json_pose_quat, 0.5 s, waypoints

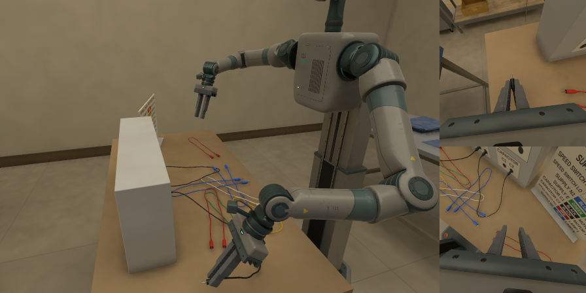R 495 -418 245, 31 18 -94, 50 -87 0, 34. L 684 455 76, 57 -5 -82, -8 -100 0, 12. Base. Camera 825 901 646, -30 -87 -40, -95 32 1
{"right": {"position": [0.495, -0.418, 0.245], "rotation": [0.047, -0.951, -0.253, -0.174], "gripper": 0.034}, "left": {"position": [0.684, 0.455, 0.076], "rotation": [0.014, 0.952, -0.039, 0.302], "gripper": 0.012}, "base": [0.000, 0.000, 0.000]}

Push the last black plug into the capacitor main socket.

{"right": {"position": [0.494, -0.418, 0.245]}, "left": {"position": [0.587, 0.395, 0.258], "rotation": [0.004, 0.953, -0.010, 0.301], "gripper": 0.000}}
